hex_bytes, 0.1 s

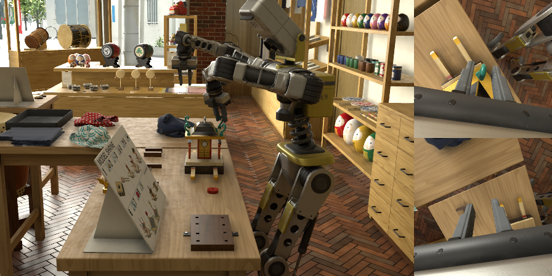R -94 313 2274, 4 97 26, 99 0 -14, 30. L 70 440 2083, 24 94 26, 73 1 -68, 30. Base. Camera 640, 0 24 97, 100 -2 0

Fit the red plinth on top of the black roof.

800800800800800800BA38308247228147FB7CDBA4800800800
